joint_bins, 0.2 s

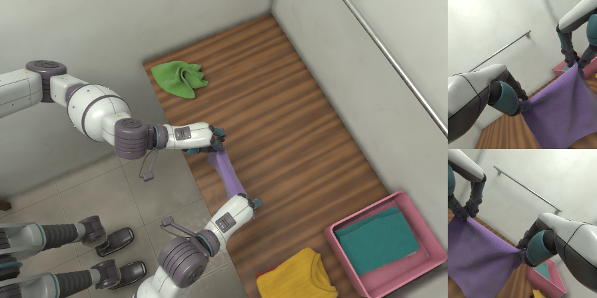R joints 22 27 -15 130 12 -62 21, 646 -154 274, 49 11 -87, 85 18 50, 0, tips 21 44 154, 30 64 155, 5 63 155. L joints 44 36 -49 129 -3 -69 53, 643 37 272, 49 -11 -87, -85 18 -50, 0, tips 24 -46 154, 31 -67 156, 5 -62 154. Torso joints 535. Base. Camera 529 -256 1148, 14 30 -94, 90 -43 0

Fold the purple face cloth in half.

128 128 128 128 128 128 128 0 128 128 128 128 128 128 128 128 128 128 128 128 128 128 128 128 0 128 128 128 128 128 128 128 128 128 128 128 128 128
